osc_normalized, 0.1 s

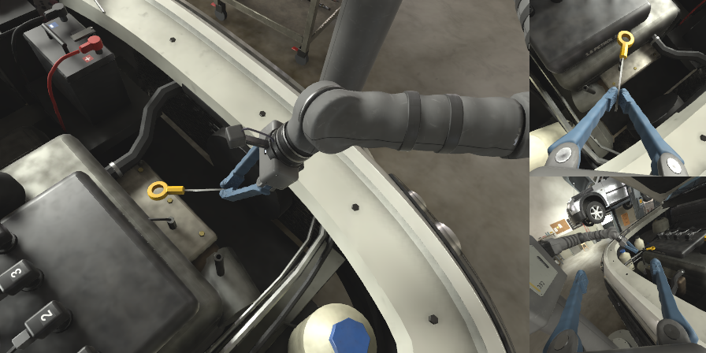R 364 -245 1139, 26 96 -12, 93 -28 -22, 124. L 615 283 899, 47 -28 -84, -55 -83 -3, 2. Camera 765 539 1481, -33 -37 -87, -82 56 7

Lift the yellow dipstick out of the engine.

[0.000, 0.000, 0.000, 0.000, 0.000, 0.000, -1.00, -0.098, 0.025, 0.001, -0.005, 0.013, -0.113, 1.00]
